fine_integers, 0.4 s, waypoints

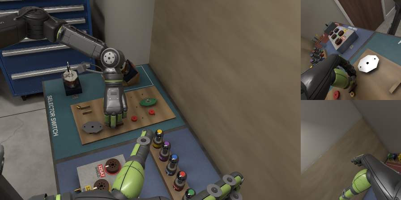R 448 -293 436, 82 55 -14, 57 -82 6, 96, tips 15 -12 123, 21 106 124, 4 106 125, -13 107 122, -28 104 102. L 458 133 33, 0 0 -100, 23 97 0, 4, tips 15 -37 124, 24 -54 125, 6 -57 125, -10 -40 65, -21 -39 58. Base. Camera 328 -418 684, 32 65 -69, 92 -37 9
44806,-29312,43609,-20243,-6823,-17954,9600,1493,-1203,12306,2112,10564,12424,394,10632,12533,-1255,10667,12163,-2815,10435,10223,45783,13337,3273,-3697,-31172,-20,358,1541,-3680,12414,2380,-5412,12519,643,-5663,12505,-995,-4002,6479,-2109,-3897,5808,0,0,0

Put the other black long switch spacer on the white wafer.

44813,-29305,43610,-20245,-6832,-17959,9600,1492,-1200,12307,2112,10562,12425,393,10631,12533,-1256,10666,12164,-2816,10434,10224,45522,14049,7120,-3172,-31403,73,0,1623,-4747,12066,2280,-4912,12319,542,-5063,12205,-991,-3995,6056,-1990,-4001,5423,-1,5,0
